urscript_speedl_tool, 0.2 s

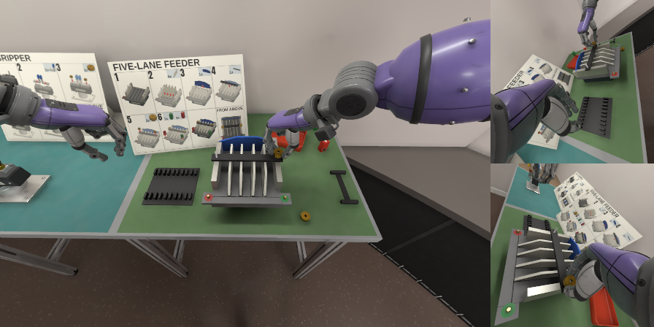R 87 352 339, 1 100 0, -78 0 62, 18, tips 14 29 124, 24 62 125, 6 62 125, -10 43 56. L -306 307 291, 0 100 0, -77 0 -64, 16, tips 15 -32 124, 24 -62 125, 6 -62 125, -10 -41 65. Base. Head 0 50. Camera 504, 0 76 64, 100 0 0

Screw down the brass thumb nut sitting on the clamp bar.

speedl(in_tool([0.005, 0.003, 0.005, 0.02, 0.01, 1.26]), a=5) # right
rq_move(248) # right
set_thumb([0.000, 0.000, 0.000]) # right
set_index([0.000, 0.000, 0.000]) # right
set_middle([0.000, 0.000, 0.000]) # right
set_ring([0.000, 0.000, 0.000]) # right
speedl(in_tool([0.000, 0.000, 0.000, 0.00, 0.00, 0.00]), a=5) # left
rq_move(213) # left
set_thumb([0.000, 0.000, 0.000]) # left
set_index([0.000, 0.000, 0.000]) # left
set_middle([0.000, 0.000, 0.000]) # left
set_ring([0.000, 0.000, 0.000]) # left
set_base([0.000, 0.000, 0.00])
set_head([0.00, 0.00])
